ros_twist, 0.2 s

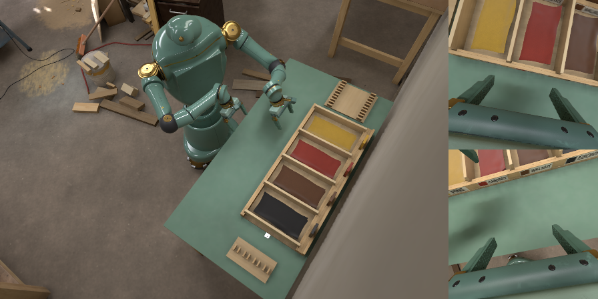R 459 35 969, 45 19 -87, 40 -92 0, 110. L 590 237 972, 38 16 -91, 40 -92 0, 110. Base. Camera 1248 -390 2396, -43 17 -89, 53 84 -9

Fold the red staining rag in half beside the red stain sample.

right_twist: {linear: {x: 0.000, y: 0.000, z: 0.000}, angular: {x: 0.00, y: 0.00, z: 0.00}}
right_gripper: {position: 0.110}
left_twist: {linear: {x: -0.002, y: -0.001, z: 0.001}, angular: {x: 0.00, y: 0.00, z: 0.00}}
left_gripper: {position: 0.110}
cmd_vel: {linear: {x: -0.150, y: -0.060}, angular: {z: 0.00}}
